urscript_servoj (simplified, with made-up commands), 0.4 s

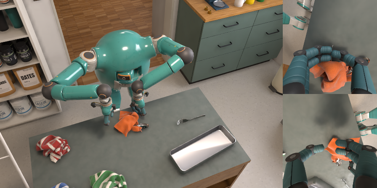R joints 109 74 -59 111 104 -102 -91, 463 -205 975, -1 0 -100, -91 41 1, 26, tips 0 -22 130, 12 21 131, -12 21 130. L joints 140 39 -104 110 -69 63 116, 400 -18 873, 0 0 -100, 91 42 0, 0, tips 0 11 130, 12 -4 128, -12 -4 128. Torso joints 386. Base. Camera 1274 -280 2101, -62 20 -76, 32 95 -1
right: servoj([1.9056, 1.2916, -1.0314, 1.9447, 1.8221, -1.7716, -1.5796])
right: rq_move(203)
right: set_thumb([0.000, -0.022, 0.130])
right: set_index([0.012, 0.021, 0.131])
right: set_middle([-0.012, 0.021, 0.130])
left: servoj([2.4479, 0.6830, -1.8155, 1.9280, -1.2120, 1.0990, 2.0183])
left: rq_move(255)
left: set_thumb([0.000, 0.011, 0.130])
left: set_index([0.012, -0.004, 0.128])
left: set_middle([-0.012, -0.004, 0.128])
set_torso([0.386])
set_base([0.000, 0.000, 0.0000])

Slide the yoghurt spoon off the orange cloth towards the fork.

right: set_middle([-0.012, 0.021, 0.131])
left: servoj([2.4505, 0.7115, -1.8212, 1.9652, -1.2211, 1.0941, 2.0260])
left: set_thumb([0.000, 0.006, 0.126])
left: set_index([0.012, -0.002, 0.128])
left: set_middle([-0.012, -0.002, 0.128])
